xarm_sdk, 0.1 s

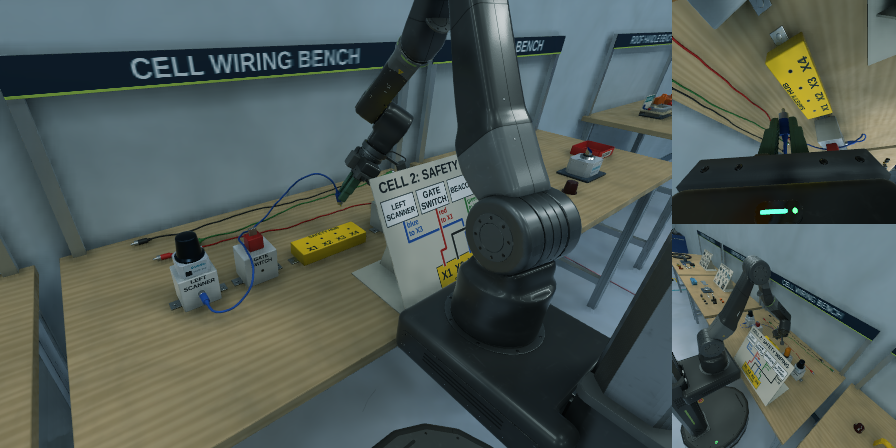R 534 -22 137, 29 44 -85, -89 45 -6, 13. Base. Camera -154 504 553, 69 -51 -51, -59 -81 2
arm.set_servo_cartesian([533.7, -22.4, 136.8, -175.7, 31.6, -114.6])
arm.set_gripper_position(104)
base.move(0.0, 0.0, 0.0)

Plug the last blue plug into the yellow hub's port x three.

arm.set_servo_cartesian([521.8, 1.9, 106.9, -178.6, 41.7, -118.8])
arm.set_gripper_position(0)
base.move(-0.1, 0.0, 0.0)
